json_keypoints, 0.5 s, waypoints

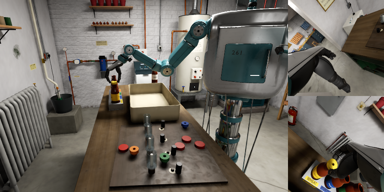R 187 -733 191, 2 -1 -100, 51 -86 2, 36, tips 14 19 124, 24 72 124, 5 69 125. L 436 129 260, 0 0 -100, -100 0 0, 96, tips 15 12 123, 21 -106 124, 4 -106 125. Base. Camera 1066 -166 453, -87 -35 -34, -37 93 -1
{"right": {"points": [184.4, -731.9, 310.7, 172.1, -709.2, 190.2, 201.0, -757.6, 191.3], "thumb": [13.5, 19.1, 124.2], "index": [23.7, 71.7, 124.5], "middle": [4.6, 69.3, 125.4]}, "left": {"points": [436.4, 128.8, 380.3, 378.4, 128.9, 260.3, 494.4, 129.0, 260.2], "thumb": [15.2, 12.0, 123.1], "index": [21.2, -105.7, 124.2], "middle": [4.1, -106.2, 125.3]}, "base": [0.0, 0.0, 0.000]}

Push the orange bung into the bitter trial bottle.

{"right": {"points": [331.1, -613.1, 293.8, 308.4, -589.0, 173.4, 357.1, -638.4, 174.3], "thumb": [15.2, 14.6, 124.2], "index": [23.7, 78.9, 125.2], "middle": [6.5, 78.4, 125.4]}, "left": {"points": [436.4, 129.2, 380.0, 378.4, 129.2, 260.0, 494.4, 129.3, 260.0]}, "base": [0.0, 0.1, 0.000]}
